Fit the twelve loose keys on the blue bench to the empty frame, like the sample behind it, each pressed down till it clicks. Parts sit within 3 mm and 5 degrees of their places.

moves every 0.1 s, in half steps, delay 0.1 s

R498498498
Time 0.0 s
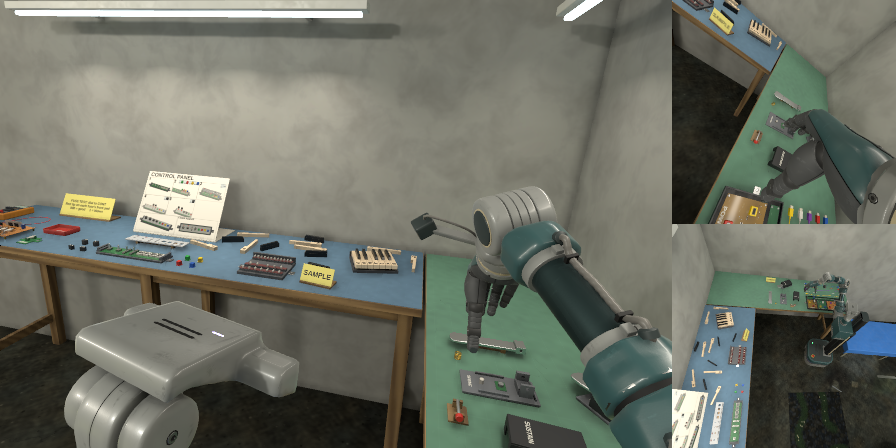C515 R560574383500600499532501595096t515488623i521606624m504606625r487607622l472604602e565557284

hold
Ri501500500r500489501l500498501
Ri502500500m501500500r500458494l502476507
Rm502500500r502436467l506446496
Rm502500500r503448447l507438468
Ri501500500r502475456l504461454
Rl502488462
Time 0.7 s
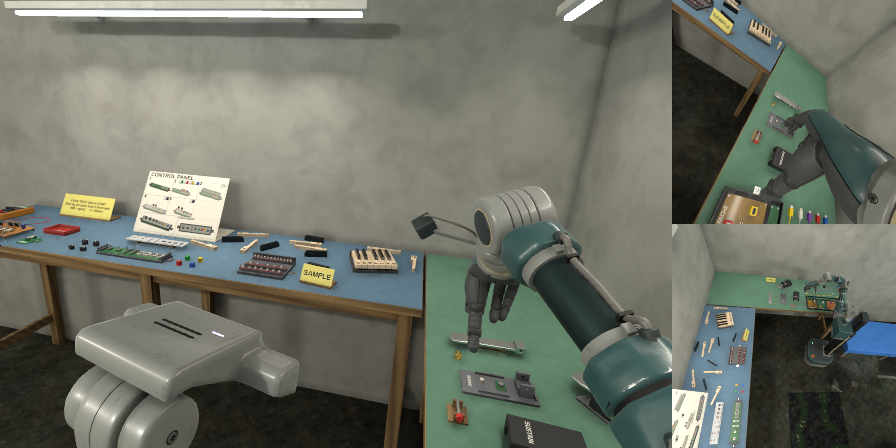C515 R560574383500600499532501595096t515488623i523606624m506606625r489543592l477551599e565557284

Rl500500484
Rr500501495l501500495
R496498499r500500498
R496492499r500500498e502496500
R498484498r500500498l500501499e502488500
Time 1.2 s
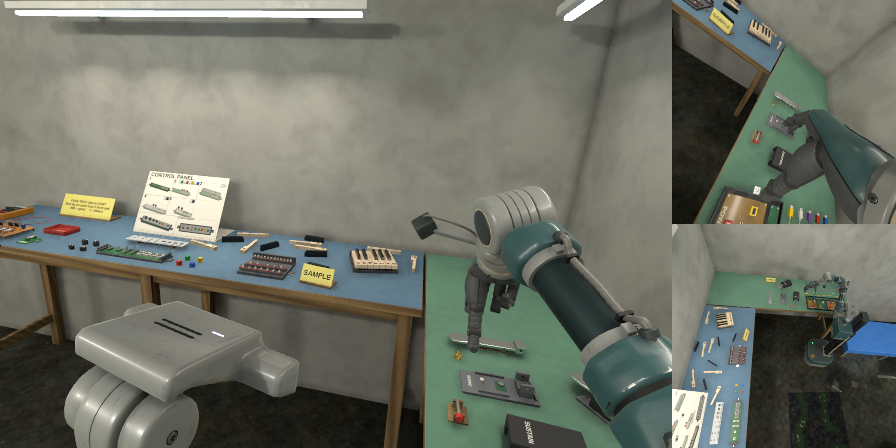C515 R560574383500600499532501595096t515488623i524605624m506606625r490540568l479538561e565557284

R498476498r500500498e503480497
R498472498r500501499e503472497
R496464499r500501499e503466497
R498458498e502460500
R498450498e502458500
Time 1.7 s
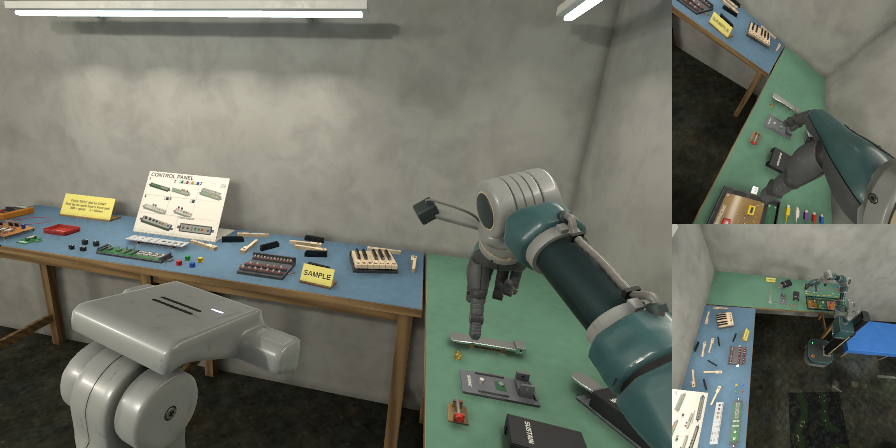C515 R560568383500600499532501595096t515488623i524605624m506606625r490540566l479539560e565551284

R498444498e500454502
R496444499e500454502
R496448499e500454500
R496454499e502456498
R498452498e502456498
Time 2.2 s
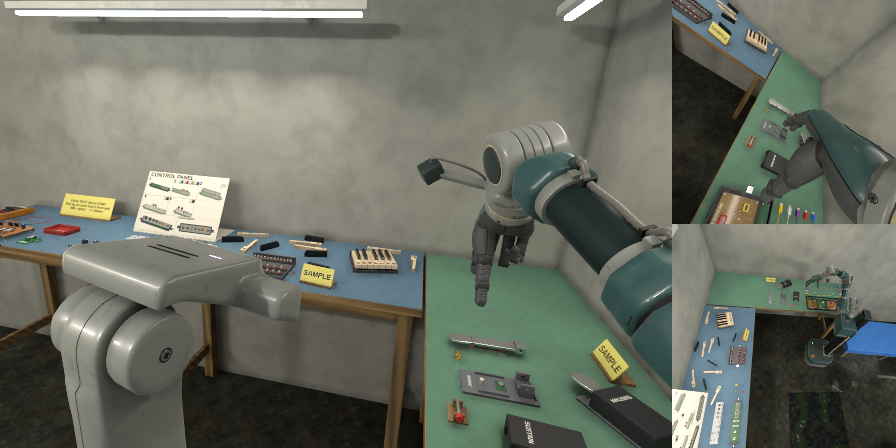C515 R560556383500600499532501595096t515488623i524605624m506606625r490540566l479539560e564539285

R498452498e502458500
R498456498e504460499
R496456499e504460499
R496456499e503458497
R496454499e502456498
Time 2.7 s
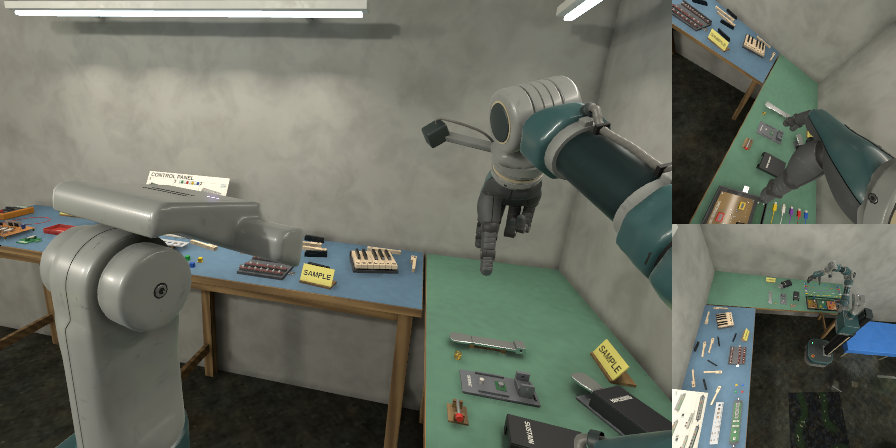C515 R560544383500600499532501595096t515488623i524605624m506606625r490540566l479539560e564528285

R498456498e503458497
R497452497e502458500
R497458497e504460499
R496454499e502458500
R496456499e504458499
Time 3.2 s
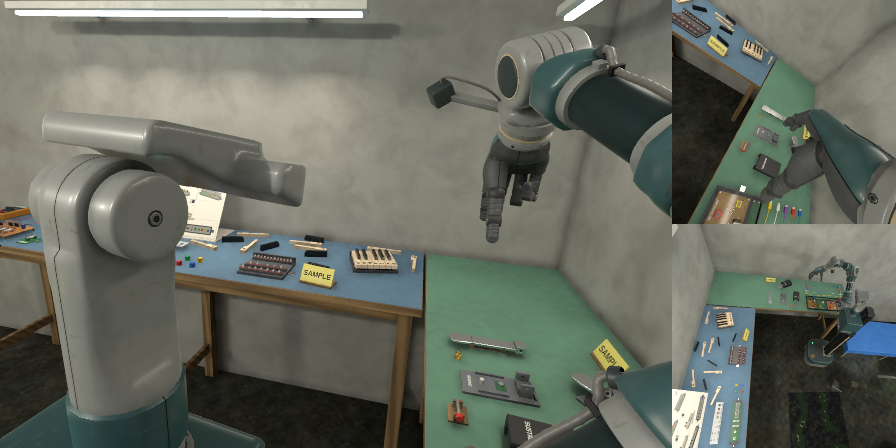C515 R560532383500600499532501595096t515488623i524605624m506606625r490540566l479539560e564516284

R496454499e504458499
R498454498e502458500
R498454498e502458500
R498454498e502458498
R496456499e503458497
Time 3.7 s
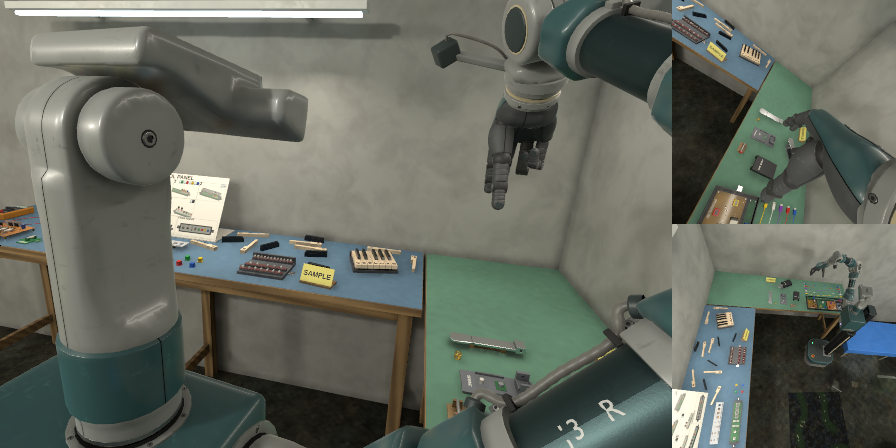C515 R560521383500600499532501595096t515488623i524605624m506606625r490540566l479539560e564505285

R496454499e504458499
R496452499e502458500
R498454498e502458500
R497454497e502458498
R495456497e503460497
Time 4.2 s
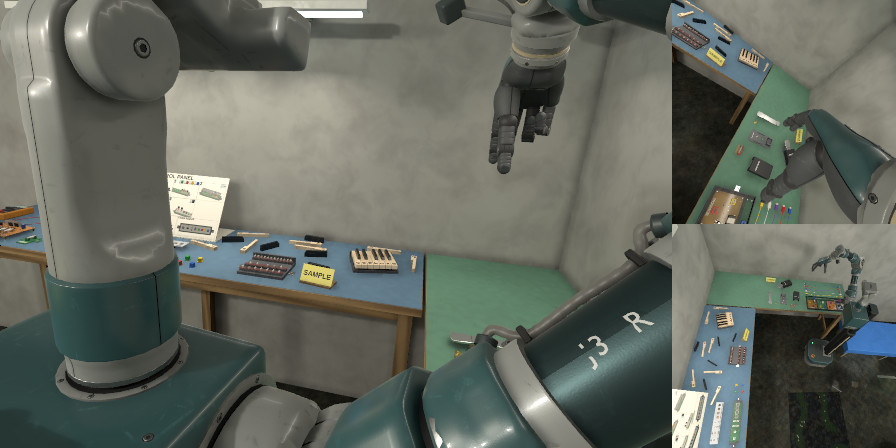C515 R560510383500600499532501595096t515488623i524605624m506606625r490540566l479539560e564494285

R495456497e504460499
R496458499e504460499
R498458498e504458499
R498456498e504458499
R496452499e502456500
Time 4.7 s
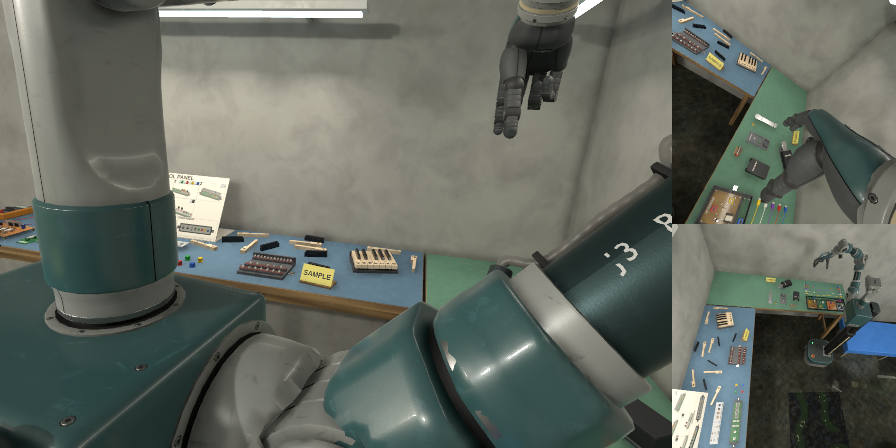C515 R560499383500600499532501595096t515488623i524605624m506606625r490540566l479539560e564483284

R496452499e502456500
R496452499e502456500
R496454499e504458499
R495456497e503458497
R497460497e505460497
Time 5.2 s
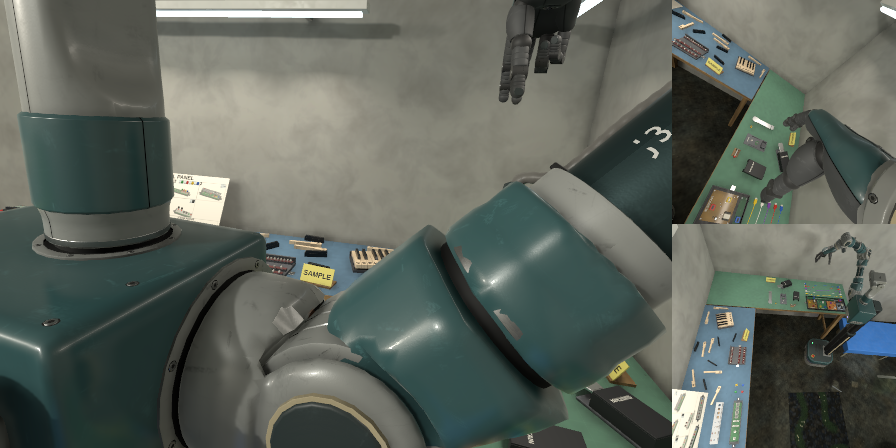C515 R560487383500600499532501595096t515488623i524605624m506606625r490540566l479539560e564471284

R497466497e507462494
R498472498e505470497
R496480499e504482499
R496488499e502492500
hold
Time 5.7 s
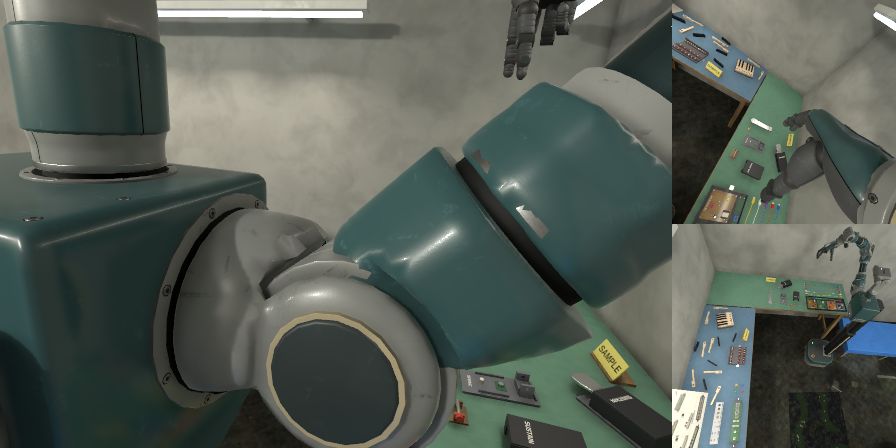C515 R560480383500600499532501595096t515488623i524605624m506606625r490540566l479539560e565462284

hold
hold
hold
R500500498
R508504498
R520508496502498498500
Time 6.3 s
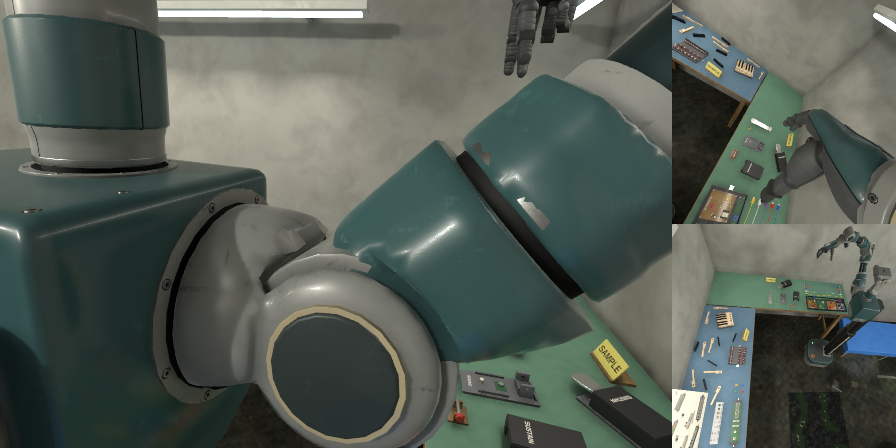C515 R560480383500600499532501595096t515488623i524605624m506606625r490540566l479539560e565462284

R530514496503496497500e527528492
R538520494503496497500e535538490
R547528492503496497500e539544489
R556534492503496497500e540550487
R561542491505496495500e544558484
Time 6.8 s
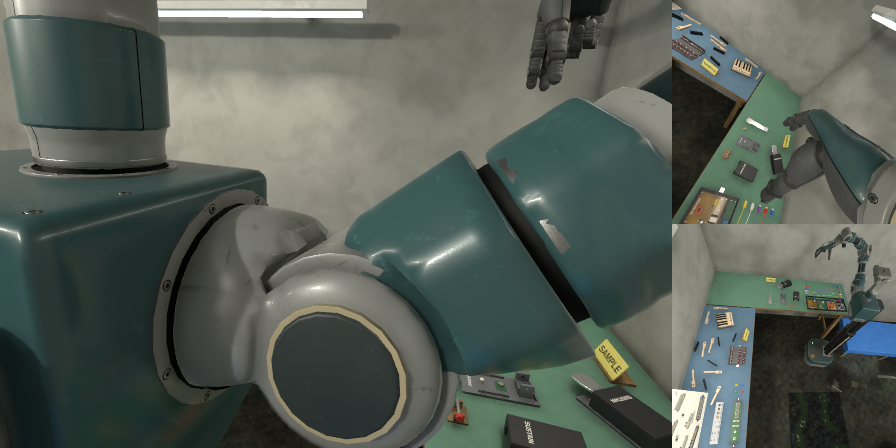C515 R571485382502600502529498596096t515488623i524605624m506606625r490540566l479539560e571468282

R567552489505494495500e548568483
R571560486505494493500e549578481
R575568488507494492500e547588481
R575576486507494492500e543596480
R574586484507494492500e538602479
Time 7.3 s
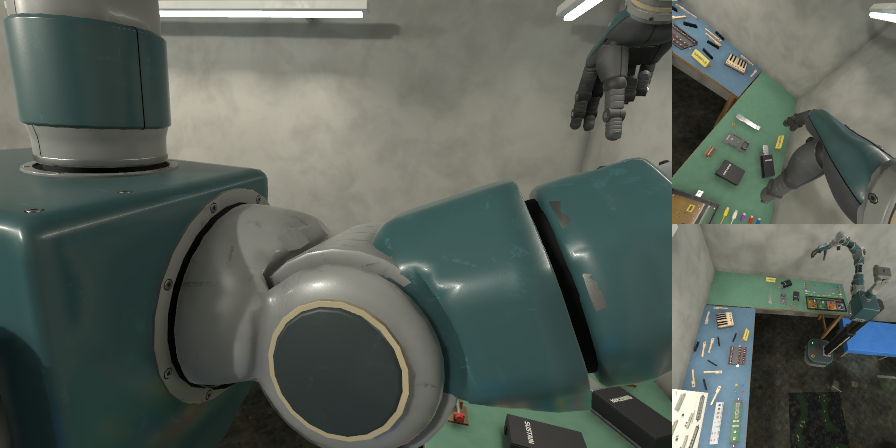C515 R590500380506600507524491597096t515488623i524605624m506606625r490540566l479539560e582485278

R572592482506496490500e535612480
R568600483506496490500e528620479
R562608482506496489500
R555614482506496489500
R549616479506496489500
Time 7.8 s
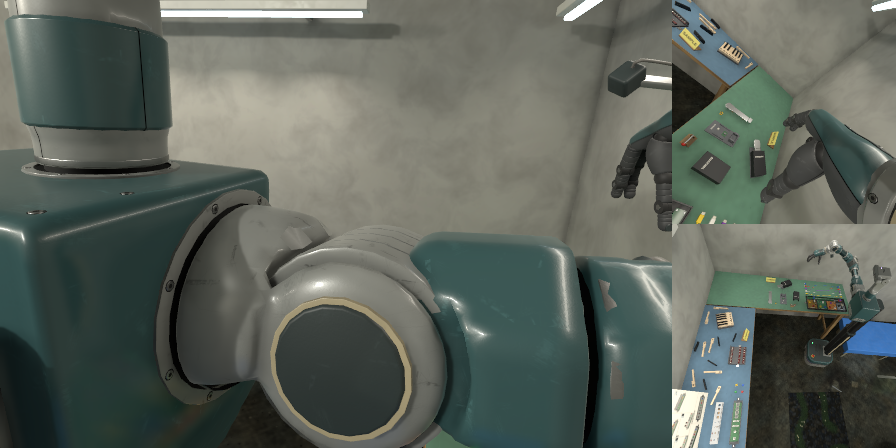C515 R608525376514598513519485597096t515488623i524605624m506606625r490540566l479539560e590513273

R542620476504496489500e488634482
R534622476503498487500e478628482
R525620476501502487500e467626483
R519618473500504490500e461624488
R514610472501508494500e451618492
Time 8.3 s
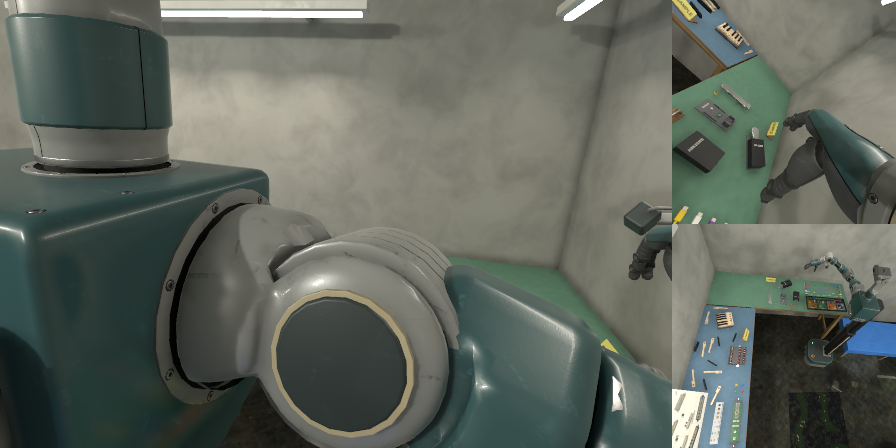C515 R618553371522596516516480597096t515488623i524605624m506606625r490540566l479539560e586546268

R510610469500514498500e443612494
R507604466498518502500e439604501
R502600465498522509500e438596506
R499596466497526513500e437588512
R495592466495528515500e436580516
